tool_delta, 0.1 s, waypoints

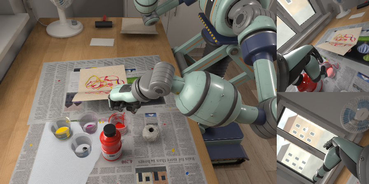R -135 223 829, -47 -17 -87, -87 -5 48, 96, tips 15 -12 123, 21 106 124, 4 106 125, -13 107 122. L -30 501 430, -3 100 5, 91 5 -40, 5, tips 17 -33 107, 18 -61 108, 6 -43 75, -10 -40 66. Camera 1358, 2 70 71, 100 -3 0

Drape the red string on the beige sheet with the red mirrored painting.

R500500500500500500500 L500492509498496504501t500500500i500501500m500501500r501500500
